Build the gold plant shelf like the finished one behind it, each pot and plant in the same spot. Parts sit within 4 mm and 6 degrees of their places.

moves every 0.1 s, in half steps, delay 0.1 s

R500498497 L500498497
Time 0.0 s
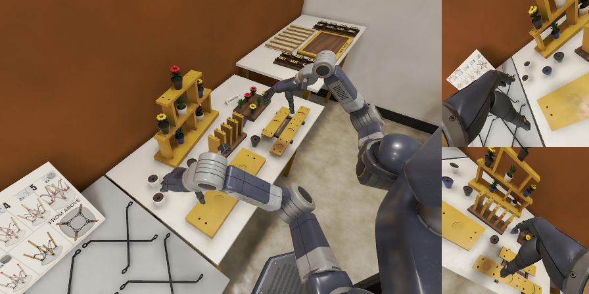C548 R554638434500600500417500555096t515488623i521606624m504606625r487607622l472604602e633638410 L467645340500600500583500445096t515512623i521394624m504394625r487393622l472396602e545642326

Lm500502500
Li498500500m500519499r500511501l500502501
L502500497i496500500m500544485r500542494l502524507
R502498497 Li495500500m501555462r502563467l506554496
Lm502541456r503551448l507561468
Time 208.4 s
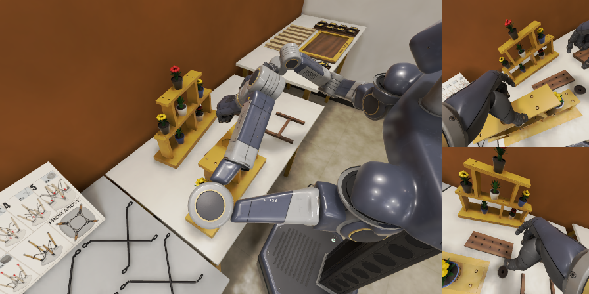C548 R524638448482596479430502571044t515506625i515587626m507544574r490540566l478539559e616631458 L506619393509599512582499443050t515498625i515409625m506456574r490460566l479461559e490602310

R513544588506512492500e521510496 L549518581495498504500
R511544587508510493500e518508496 L550518579495500504500
R510544589508510493500e514506498 L550520579496500505500
R510544589508512493500e508504499 L550520579496500505500
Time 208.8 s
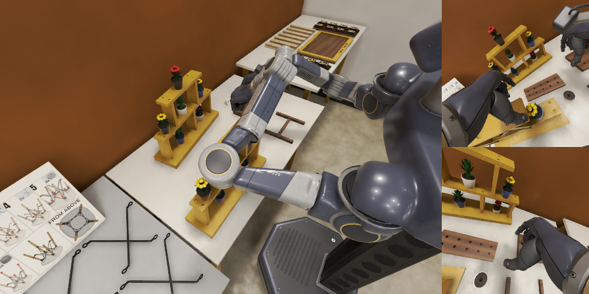C548 R526649468486598484436503577044t515506625i515587626m507544574r490540566l478539559e622633458 L517624412506600507583499444050t515498625i515409625m506456574r490460566l479461559e495598331

R511544587508512493500e503502500 L547518577495500504500
R511544587508510493500e497500500 L545520573495498504500
R511544587508510493500e493500500 L545524570496498505500
R511542581508510493500e487498500 L541538564498500503500
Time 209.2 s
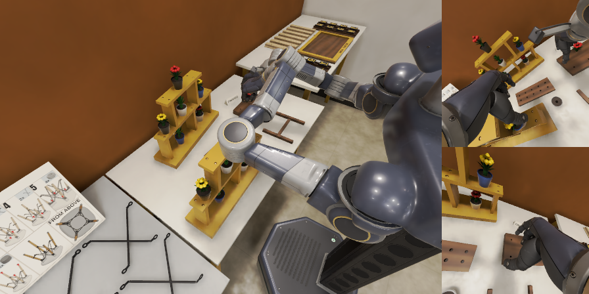C548 R529659489490599490443503582044t515506625i515587626m507544574r490540566l478539559e623633458 L527629429503600503583499445050t515498625i515409625m506456574r490460566l479461559e506597349

R510540579508510493500e483496502 L538558559498500503500
R507536573506510495500e480494503 L529580545
R508532569506508495500e478492503 L518596526
R507530563506508495500e477492500 L507606510500500500500
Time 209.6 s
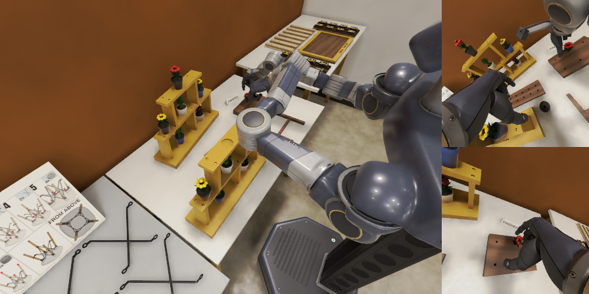C548 R531669507495600495449502586044t515506625i515587626m507544574r490540566l478539559e620632458 L535641443500600500583500445050t515498625i515409625m506456574r490460566l479461559e518601360

R506528558506508495500e472492501 L500608500
R505524549505506496500e473492499 L501608496502500501500
R507518540504504498500 L501608496
R506512528504504498500 L502598497
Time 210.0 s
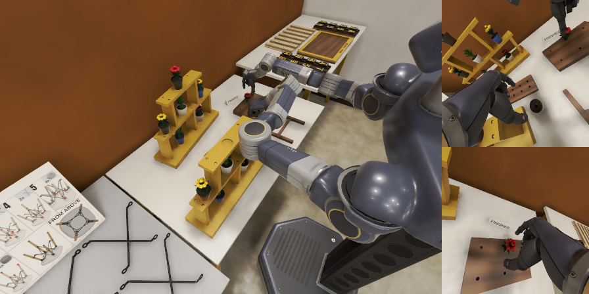C548 R533676521499600498453501588044t515506625i515587626m507544574r490540566l478539559e614631458 L536665444500600500584500445050t515498625i515409625m506456574r490460566l479461559e519613361

R503508515 L500584497e511538499
R501502506 L500562497
R502498501 L500540497
L501520496
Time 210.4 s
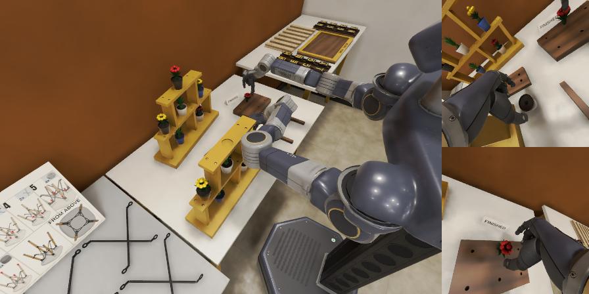C548 R534678526500600500455500589044t515506625i515587626m507544574r490540566l478539559e612630458 L536683444500600500584500445050t515498625i515409625m506456574r490460566l479461559e522622360

L501506496
R500498497
L501498498
hold
